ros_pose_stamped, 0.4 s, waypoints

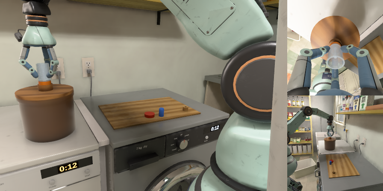R 585 77 216, 2 0 -100, -22 -98 0, 30, tips 0 -23 145, 20 13 145, -19 11 144. Base. Camera -49 359 328, 58 -77 -28, -79 -61 2
pose: {position: {x: 0.5854, y: 0.0775, z: 0.2164}, orientation: {x: -0.994, y: 0.109, z: -0.009, w: 0.001}}
gripper: {position: 0.0302}
thumb: {thumb_x: 0.0000, thumb_y: -0.0231, thumb_z: 0.1446}
index: {index_x: 0.0204, index_y: 0.0127, index_z: 0.1448}
middle: {middle_x: -0.0192, middle_y: 0.0113, middle_z: 0.1443}
base: {forward: 0.0000, left: 0.0000, turn_left: 0.000}

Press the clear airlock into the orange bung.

pose: {position: {x: 0.5855, y: 0.0775, z: 0.2158}, orientation: {x: -0.994, y: 0.109, z: -0.006, w: -0.001}}
gripper: {position: 0.0364}
thumb: {thumb_x: 0.0000, thumb_y: -0.0276, thumb_z: 0.1451}
index: {index_x: 0.0236, index_y: 0.0145, index_z: 0.1454}
middle: {middle_x: -0.0225, middle_y: 0.0131, middle_z: 0.1449}
base: {forward: 0.0000, left: 0.0001, turn_left: 0.000}
